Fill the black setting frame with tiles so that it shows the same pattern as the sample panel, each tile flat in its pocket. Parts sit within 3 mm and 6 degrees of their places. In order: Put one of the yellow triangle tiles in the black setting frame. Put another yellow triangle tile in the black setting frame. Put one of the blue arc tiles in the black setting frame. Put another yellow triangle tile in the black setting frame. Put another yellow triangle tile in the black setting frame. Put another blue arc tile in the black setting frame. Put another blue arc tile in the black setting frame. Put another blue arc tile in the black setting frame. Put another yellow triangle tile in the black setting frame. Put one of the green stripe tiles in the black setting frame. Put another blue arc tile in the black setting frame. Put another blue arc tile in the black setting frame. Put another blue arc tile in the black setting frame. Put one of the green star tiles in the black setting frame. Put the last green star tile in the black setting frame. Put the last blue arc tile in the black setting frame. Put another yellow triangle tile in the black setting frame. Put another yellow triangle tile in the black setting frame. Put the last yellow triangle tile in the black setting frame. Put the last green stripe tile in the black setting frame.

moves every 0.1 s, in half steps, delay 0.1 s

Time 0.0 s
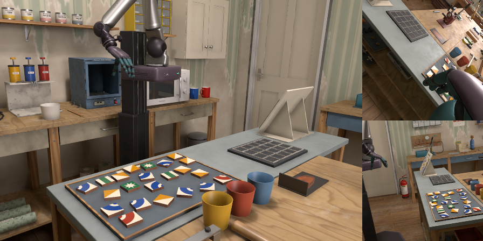C515 R434536605500600500587500451096t515488623i521606624m504606625r487607622l472604602e455419649

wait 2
Ri501500500r500489501l500498501
Ri502500500m501500500r500458494l502476507
Ri502500500m502500500r502437467l506446496
Rm502500500r503451448l507440468
Rl505463455
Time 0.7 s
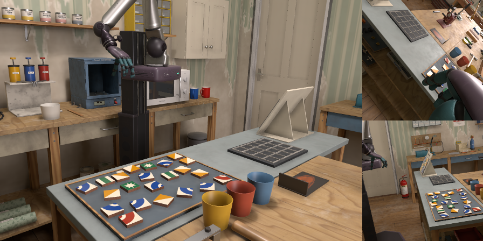C515 R434536605500600500587500451096t515488623i523605624m505606625r488561613l474575609e455419649

Rl501490465
Rl500500486
R502500500t500501500i500499500m500499500r500500495l500501494
R522498501498490498500t500512501i500485501m500488500
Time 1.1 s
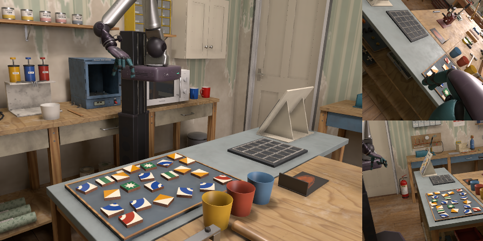C515 R434536605500600500587500451096t515488623i523606624m506606625r490540571l478538563e455419649

R556498501497476494500
R597496500496458487500t500514501i501487500m500488500
R627496500494446483500t500506500i501496500m500490500
R645496498494436481500t500506500i500496500m500495500
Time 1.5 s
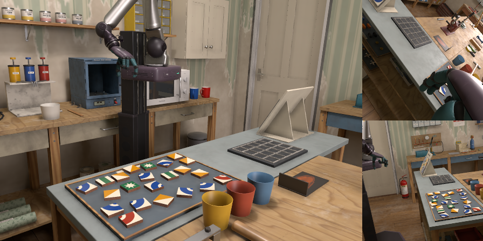C515 R440535605503600499592497460076t515501624i523590625m506594625r490540566l479539560e456419650

R653496499495434479500t500501500i500499500m501500500
R654496497497432477500t500509500i500495500m500498500r500500499l500500499
R655496500501432478500t500502500i500499500m500499500r500501500l501500500
R641496498503438480500t500509500i500495500m500494499r500501499l500500499e509512461
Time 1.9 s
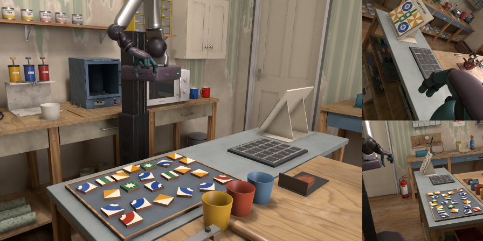C515 R464535604513599499599486494066t515506624i524586625m507589625r490540566l478539559e460419648

R621496499502448482500t500498500i500502500m500499500r500500501l500500501
R587496499502462486500i500502500
R550498500
hold
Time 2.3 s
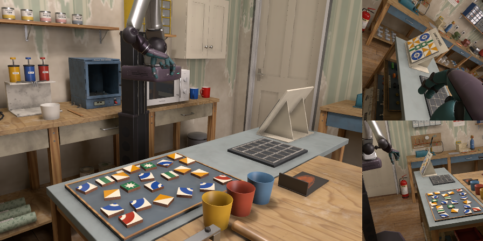C515 R484534605522597506594477523062t515509625i524586625m506586625r490540566l479539560e461421642

Rr500500499
hold
hold
B501499499
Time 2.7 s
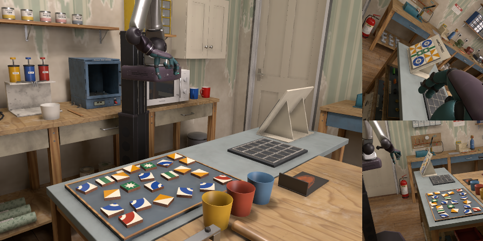C515 R487534605524597507593475527064t515508624i524586625m506587625r490540566l479539560e461421641

B504493494
B510483484
B517470473
B523459463
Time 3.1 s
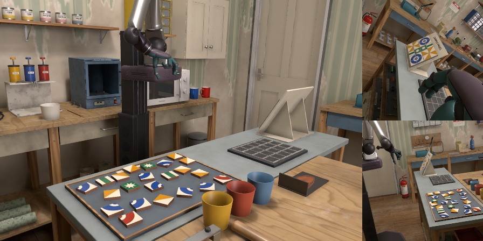C515 R485534600524597506594475525064t515508624i524586625m506587625r490540566l479539560e461421637

B526451456
B529446451
B530444449
B529445449
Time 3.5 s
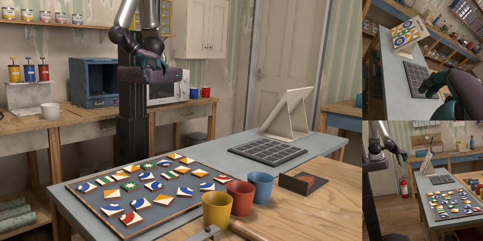C515 R473534571525597503596475512064t515508624i524586625m506587625r490540566l479539560e455421615

B527449453
B524455459
B520463466
B514474476
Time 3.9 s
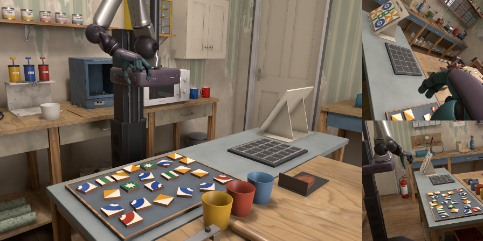C515 R457534546525597500597475499064t515507624i524586625m506587625r490540566l479539560e445421591

B508487487
hold
hold
hold
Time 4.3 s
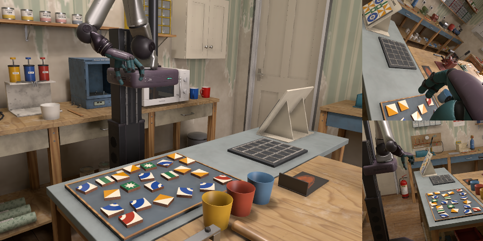C515 R453534540525597499597475496064t515507624i524586625m506587625r490540566l479539560e441421583

hold
hold
hold
hold
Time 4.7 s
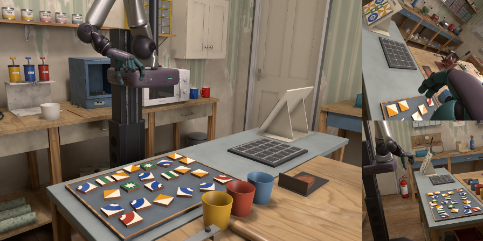C515 R453534540525597499597475496064t515507624i524586625m506587625r490540566l479539560e441421583

hold
R500502502
R500512502e500512500
R500526500e500526500
R500542500e500542500
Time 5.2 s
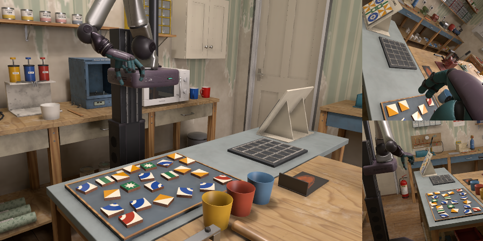C515 R453535540525597499597475496064t515507624i524586625m506587625r490540566l479539560e440422583

R500556500e499554496
R500566502e495560493
R500566502e497560494
R500562502e498558498
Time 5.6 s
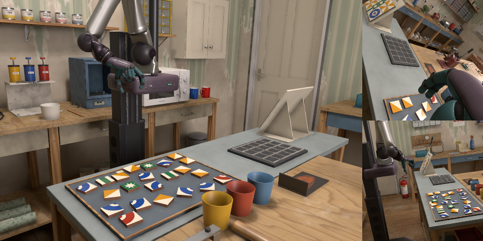C515 R453544540525597499597475496064t515507624i524586625m506587625r490540566l479539560e440429582

R500558500e500558500
R500556500e500558500
R500556500e500558500
R500556502e500556500
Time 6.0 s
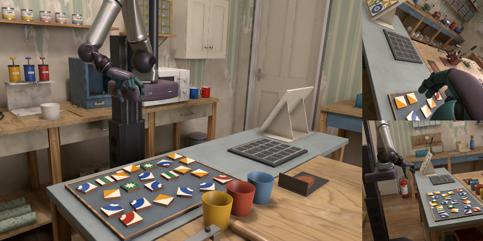C515 R453553540525597499597475496064t515507624i524586625m506587625r490540566l479539560e440438582

R502556502e500556500
R502556502e500556500
R500556502e500556500
R500554502e500556500
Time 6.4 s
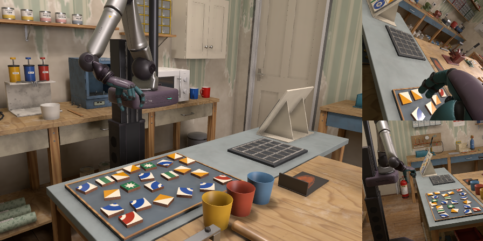C515 R453562540525597499597475496064t515507624i524586625m506587625r490540566l479539560e440447582

R500552502e502554502
R500548500e503552506
R500538500e507548511
hold
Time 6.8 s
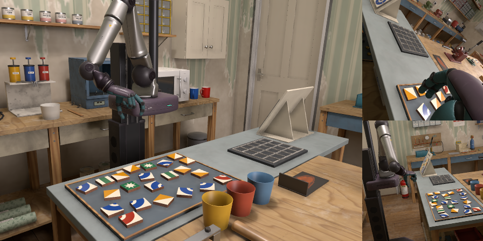C515 R453570540525597499597475496064t515507624i524586625m506587625r490540566l479539560e440456582

hold
hold
hold
hold
R515508464500502500500
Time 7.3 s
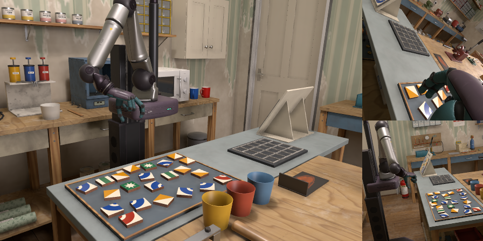C515 R453572540525597499597475496064t515507624i524586625m506587625r490540566l479539560e441460583

R530512423500506500500
R547520381500514502500
R557524356499524504500
R562526345499538504500
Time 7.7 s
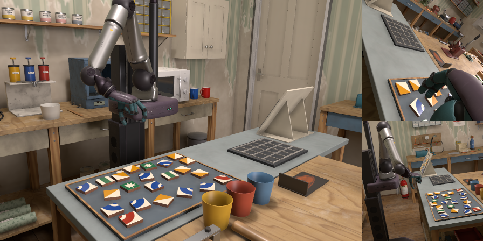C515 R457574529524597498597476492064t515507624i524586625m506587625r490540566l479539560e440462578

R564526343501550506500e509526443
R561524353501560506500
R558522364501566506500
R552520378501568506500
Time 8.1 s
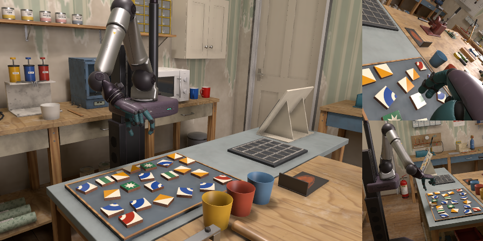C515 R467579504520598494592479467064t515507624i524586625m506587625r490540566l479539560e441466568

R546520389503570508500
R541520400503570508500
R538518408503570506500
R533518416505570507500
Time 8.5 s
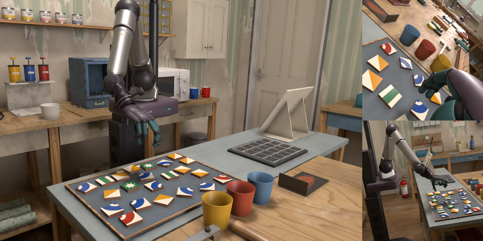C515 R474582487513599490575484436064t515507624i524586625m506587625r490540566l479539560e446468563

R532518419505570505500e532514474
R530518425505570505500e534518472
R529516427505570505500e534522468
R527516431507568505500e537528466
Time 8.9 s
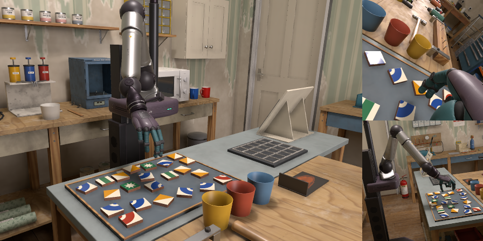C515 R479585474507599490547488413064t515507624i524586625m506587625r490540566l479539560e452470559

R527516433508568503500e541530461
R525516433508568503500e546534457
R525518435508568501500e548540456
R524520437508568501500
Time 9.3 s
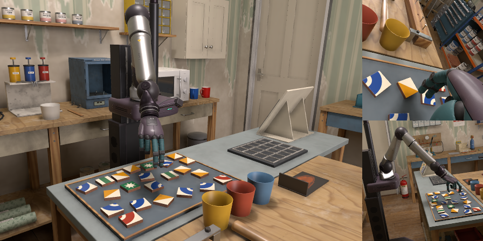C515 R484588463502600493512492401064t515507624i524586625m506587625r490540566l479539560e457475553

R524522437508568501500
R527528433508568501500
R527536431508564499500
R526548439504548499500
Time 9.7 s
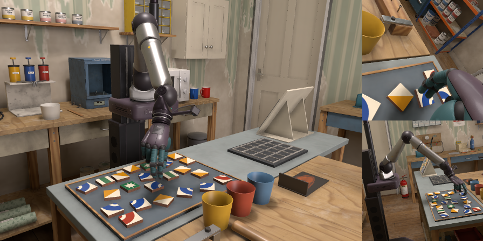C515 R487592452500600497476497403064t515507624i524586625m506587625r490540566l479539560e465483546

R521554448502528498500
R514542468
R506524483
R503508494500502500500
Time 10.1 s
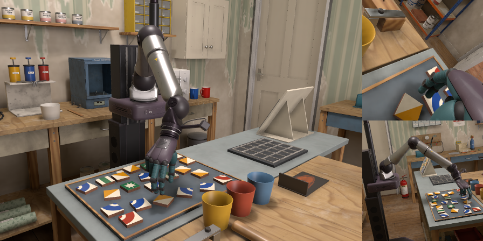C515 R491600444500600499460499408064t515507624i524586625m506587625r490540566l479539560e471494538

hold
R500500502
hold
hold
hold
